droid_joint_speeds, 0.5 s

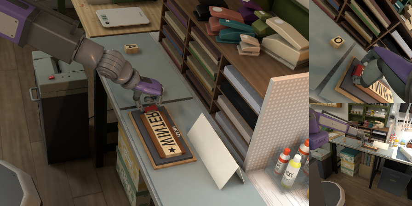R joints 38 69 111 35 -32 -54, 626 -353 804, 13 -7 -99, 98 -15 14, 17, tips 15 19 122, 15 70 123, 7 33 76, -8 29 69, -17 31 61. Torso joints 698. Base. Camera 75 -1214 1613, 43 66 -61, 87 -49 8

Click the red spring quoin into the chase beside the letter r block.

[-0.02, 0.05, 0.032, -0.28, -0.19, 0.28, 0.97, 0.000, 0.000, 0.000, 0.000, 0.000, 0.000, 0.000, 0.000, 0.000, 0.000, 0.000, 0.000, 0.000, 0.000, 0.000, 0.000, 0.000, 0.000, 0.000]
